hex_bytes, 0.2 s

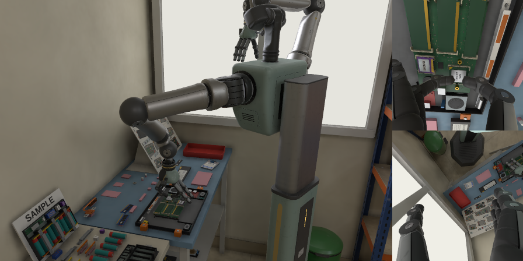R 255 186 1605, 0 100 0, -70 0 -71, 126, tips 0 -75 145, 23 74 147, 0 74 147, -23 74 147. L -118 769 1261, 0 100 0, -97 0 26, 12, tips 0 17 129, 23 -100 131, 0 -13 130, -23 -98 133. Base. Camera 790, 0 34 94, 100 0 0

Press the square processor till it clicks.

8008008008008008000008008008008008008008008008008008008008077FF845800800800ED78007F07FA8007EB7F48007F880E8007F47F5800800800
